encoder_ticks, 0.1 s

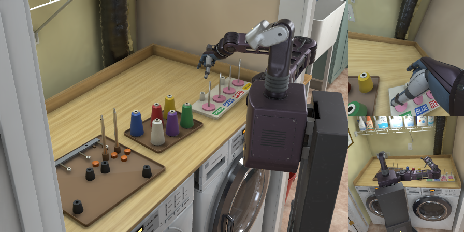R joints 83 119 -81 118 65 -57 77, 323 -532 201, 34 16 -93, 47 -88 2, 54, tips 13 -6 104, 12 83 106, 5 36 63, -8 33 56, -18 33 50. Torso joints 829. Base. Camera 107 1213 1054, 16 -84 -52, -98 -19 0
2990,3398,1123,3391,2790,1401,2928,54,13,-6,104,12,83,106,5,36,63,-8,33,56,-18,33,50,829,0,0,2048

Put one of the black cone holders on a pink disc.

2985,3345,1095,3424,2781,1446,2908,54,13,-6,104,12,85,106,5,36,63,-8,34,55,-17,33,50,828,0,0,2048
